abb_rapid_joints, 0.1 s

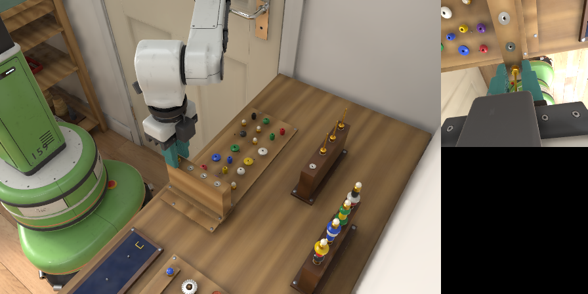R joints -62 67 106 118 -62 -87 -57, 656 -21 106, 0 0 -100, -6 -100 0, 22. Torso joints 571. Base. Camera 1015 -381 688, -38 55 -75, 84 54 -3
MoveAbsJ [-61.6,67.2,106.3,118.4,-62.4,-87.4,-57.1], vmax, fine, tool0;
g_MoveTo 22.3;
Set_torso [570.8];
Set_base [0.0,0.0,0.0];

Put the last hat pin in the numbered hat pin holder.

MoveAbsJ [-61.5,67.2,106.3,118.3,-62.3,-87.3,-57.0], vmax, fine, tool0;
g_MoveTo 1.6;
